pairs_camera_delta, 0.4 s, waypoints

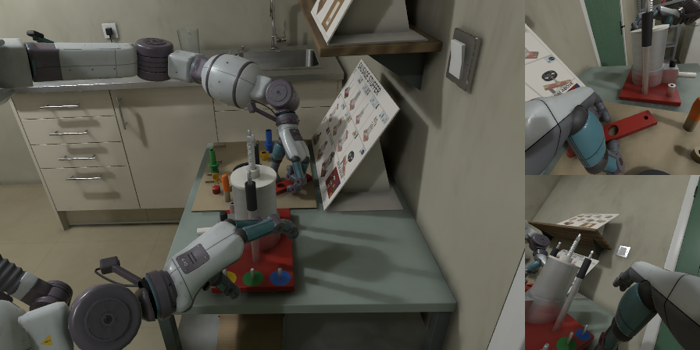R -9 141 640, 59 30 75, 60 -78 -16, 119, tips 21 -14 152, 30 130 154, 6 130 154. L 56 33 1041, -22 92 31, -56 -38 73, 26, tips 24 -26 133, 25 -90 135, 9 -55 93. Base. Camera 1419, -6 -86 -51

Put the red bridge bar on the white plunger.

R: position x=+0 y=+1 z=+0 rotation rx=-0.1 ry=+0.0 rz=+0.2 thumb thumb_x=+0 thumb_y=+0 thumb_z=+0 index index_x=+0 index_y=+0 index_z=+0 middle middle_x=+0 middle_y=+0 middle_z=+0 | L: position x=-1 y=+8 z=+4 rotation rx=+0.5 ry=+0.5 rz=+0.0 grip=+1 thumb thumb_x=+0 thumb_y=+0 thumb_z=+0 index index_x=+0 index_y=+0 index_z=+0 middle middle_x=+0 middle_y=+0 middle_z=+0 | base forward=+1 left=+0 turn_left=+0.0
